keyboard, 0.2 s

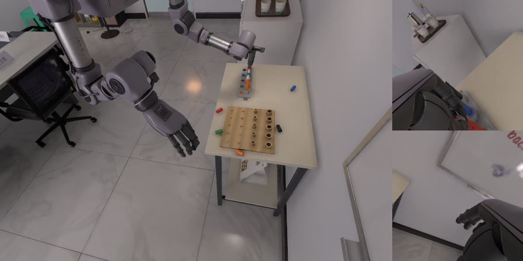R -104 492 384, 0 100 0, 87 0 -49, 96, tips 15 -12 123, 26 105 124, 5 106 125, -16 106 122, -40 102 103. L 240 715 1058, -1 100 0, -37 0 -93, 4, tips 16 -37 124, 21 -56 126, 5 -57 125, -11 -40 62, -27 -37 56. Base. Camera 849, -8 77 63, 100 10 0

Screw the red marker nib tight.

L> a1 e25 x4 ring 0 0 -1 little 0 0 -2
